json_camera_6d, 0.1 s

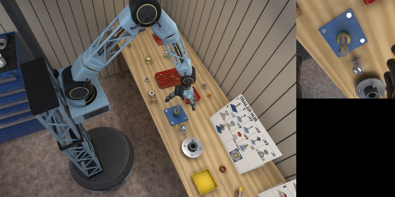R 214 25 1371, -2 55 83, 98 17 -9, 152, tips 0 -92 176, 30 91 178, 0 90 178, -30 91 178. Base. Camera 2212, 3 -53 -85
{"arm": {"position": [0.214, 0.025, 1.371], "rotation": [0.196, -0.815, 0.546, 0.980, 0.174, -0.092], "gripper": 0.152, "thumb": [0.000, -0.092, 0.176], "index": [0.030, 0.091, 0.178], "middle": [0.000, 0.090, 0.178], "ring": [-0.030, 0.091, 0.178]}, "base": [0.000, 0.000, 0.000]}

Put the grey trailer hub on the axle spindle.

{"arm": {"position": [0.226, 0.068, 1.349], "rotation": [0.207, -0.805, 0.557, 0.975, 0.125, -0.182], "gripper": 0.152, "thumb": [0.000, -0.093, 0.176], "index": [0.030, 0.091, 0.178], "middle": [0.000, 0.090, 0.178], "ring": [-0.030, 0.091, 0.178]}, "base": [0.000, 0.000, 0.000]}
